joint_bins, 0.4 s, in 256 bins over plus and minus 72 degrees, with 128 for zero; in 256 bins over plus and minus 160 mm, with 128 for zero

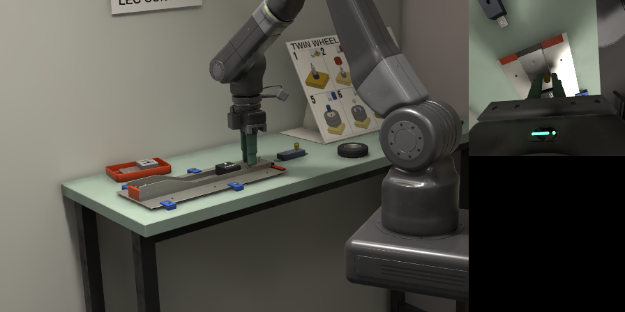R joints 13 39 92 0 49 -62, 506 -166 39, 0 0 -100, -76 65 0, 19. Torso joints 441. Camera -296 1410 535, 45 -85 -27, -89 -46 -5

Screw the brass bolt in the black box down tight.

128 128 128 129 128 46 45 128
